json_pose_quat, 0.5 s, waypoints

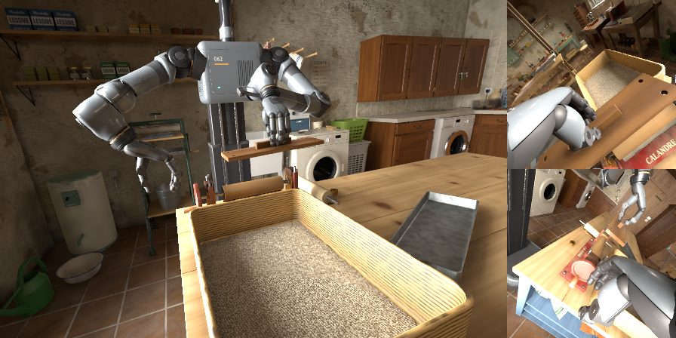R 506 -343 964, -1 -1 -100, -2 100 -1, 42, tips 17 17 124, 26 76 125, 6 76 125, -15 76 121. L 496 0 1047, -1 -1 -100, -100 6 1, 10, tips 17 -32 123, 25 -59 125, 6 -58 124, -13 -56 121. Base. Camera 1149 -297 1163, -91 31 -28, 34 94 -6
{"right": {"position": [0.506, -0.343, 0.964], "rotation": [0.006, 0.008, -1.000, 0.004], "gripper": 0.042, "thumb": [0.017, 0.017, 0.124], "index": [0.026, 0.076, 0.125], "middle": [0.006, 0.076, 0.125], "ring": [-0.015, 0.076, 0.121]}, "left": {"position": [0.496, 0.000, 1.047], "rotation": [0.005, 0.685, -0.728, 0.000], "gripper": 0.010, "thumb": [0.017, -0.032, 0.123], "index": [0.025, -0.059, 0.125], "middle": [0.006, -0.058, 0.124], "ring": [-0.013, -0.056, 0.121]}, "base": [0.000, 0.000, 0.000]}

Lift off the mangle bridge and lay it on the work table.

{"right": {"position": [0.505, -0.344, 0.963]}, "left": {"position": [0.513, 0.126, 1.042], "rotation": [0.004, 0.686, -0.728, -0.001], "gripper": 0.000, "thumb": [0.021, -0.063, 0.109], "index": [0.023, -0.038, 0.116], "middle": [0.006, -0.050, 0.120], "ring": [-0.013, -0.050, 0.119]}}
